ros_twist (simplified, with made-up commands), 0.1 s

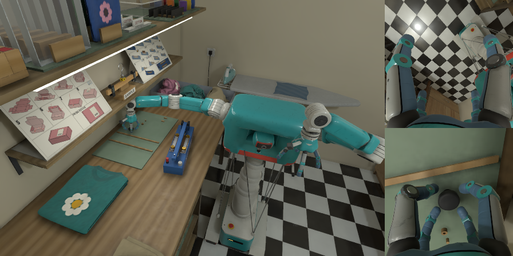R 82 -851 854, -1 -11 -99, -83 -55 7, 48, tips 0 -31 123, 31 0 123, 0 30 123, -30 0 123. L 399 130 1164, 1 0 -100, 0 -100 0, 126, tips 0 73 123, 73 0 123, 0 -73 123, -73 0 123. Base. Camera 1153 -87 1773, -78 -23 -58, -31 95 4

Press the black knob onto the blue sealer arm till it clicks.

right_twist: {linear: {x: 0.000, y: 0.003, z: 0.000}, angular: {x: 0.05, y: 0.02, z: 0.00}}
right_gripper: {position: 0.048}
right_thumb: {thumb_x: 0.000, thumb_y: 0.000, thumb_z: 0.000}
right_index: {index_x: 0.000, index_y: 0.000, index_z: 0.000}
right_middle: {middle_x: 0.000, middle_y: 0.000, middle_z: 0.000}
right_ring: {ring_x: 0.000, ring_y: 0.000, ring_z: 0.000}
left_twist: {linear: {x: 0.000, y: 0.000, z: 0.000}, angular: {x: 0.00, y: 0.00, z: 0.00}}
left_gripper: {position: 0.126}
left_thumb: {thumb_x: 0.000, thumb_y: 0.000, thumb_z: 0.000}
left_index: {index_x: 0.000, index_y: 0.000, index_z: 0.000}
left_middle: {middle_x: 0.000, middle_y: 0.000, middle_z: 0.000}
left_ring: {ring_x: 0.000, ring_y: 0.000, ring_z: 0.000}
cmd_vel: {linear: {x: 0.000, y: 0.000}, angular: {z: 0.00}}
